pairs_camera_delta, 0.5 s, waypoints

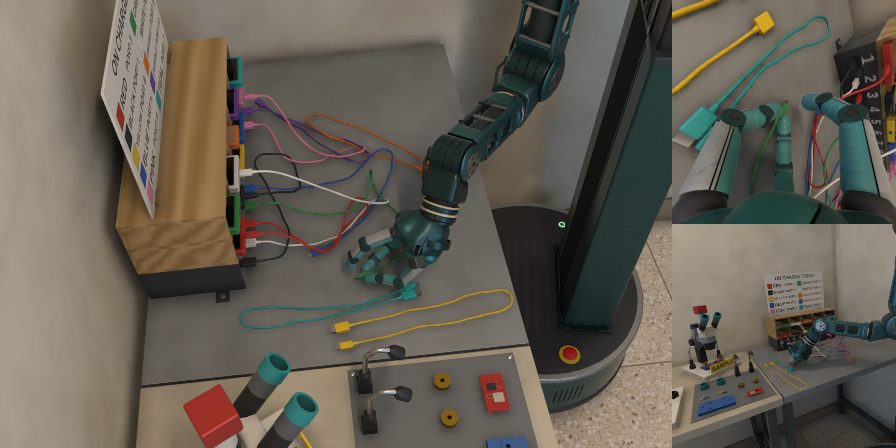R 54 77 1260, -72 52 46, -48 -85 22, 20, tips 0 -12 152, 29 17 153, -8 5 154. Base. Camera 1058, -6 -62 -78

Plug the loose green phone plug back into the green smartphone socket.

position x=-16 y=-61 z=-72 rotation rx=-6.5 ry=-7.5 rz=+4.4 grip=-15 thumb thumb_x=+0 thumb_y=+6 thumb_z=-2 index index_x=+0 index_y=+0 index_z=+0 middle middle_x=+7 middle_y=-4 middle_z=-4 | base forward=+0 left=+0 turn_left=+0.0
